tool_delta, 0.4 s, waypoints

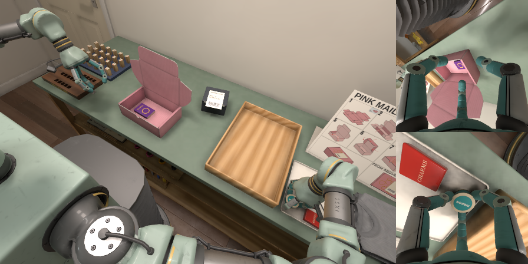R 394 660 195, 0 100 0, -87 0 49, 39, tips 0 -26 146, 25 14 146, -24 14 146. L -390 519 605, 43 87 -25, -75 50 44, 62, tips 0 39 146, 34 -19 146, -34 -19 146. Base. Camera 680, 6 80 60, 100 -7 0

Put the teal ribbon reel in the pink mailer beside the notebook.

R500500468500500500485t500511496i486493495m514493495 L500500500500500500501t500500500i500500500m500500500 B500500500
